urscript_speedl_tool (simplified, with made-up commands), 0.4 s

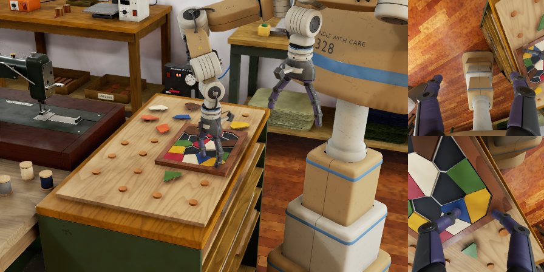R 30 805 1430, 0 100 0, 55 0 -84, 58, tips 0 -38 146, 0 37 147. L 240 548 1220, 0 100 0, -71 0 71, 126, tips 0 75 146, 0 -74 147. Base. Camera 853, 1 45 89, 100 -1 0

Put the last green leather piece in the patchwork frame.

right: speedl(in_tool([-0.044, -0.004, -0.035, 0.01, 0.00, -0.38]), a=5)
right: rq_move(137)
right: set_thumb([0.000, 0.000, 0.000])
right: set_index([0.000, 0.000, 0.000])
left: speedl(in_tool([0.000, 0.000, 0.000, 0.00, 0.00, 0.00]), a=5)
left: rq_move(0)
left: set_thumb([0.000, 0.000, 0.000])
left: set_index([0.000, 0.000, 0.000])
set_base([0.000, 0.000, 0.000])
